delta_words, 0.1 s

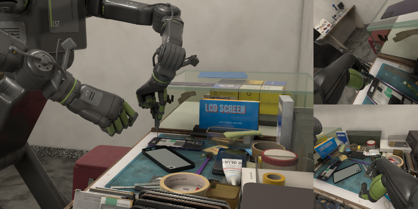R -93 214 773, 20 76 61, 95 0 -30, 16, tips 17 25 107, 17 69 108, 6 44 74, -10 40 66, -21 39 59. L -5 262 1066, 4 100 7, 61 3 -79, 2, tips 17 -34 124, 16 -56 126, 6 -45 62, -10 -44 56, -20 -38 54. Base. Camera 349, 0 21 98, 100 1 0

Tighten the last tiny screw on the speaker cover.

R right 0 open 1t500499500i500501500m500500499l500500500 L down 2 tipaway 0 close 2t501482494i504519492m500500500r500500500l501500500 B500500500
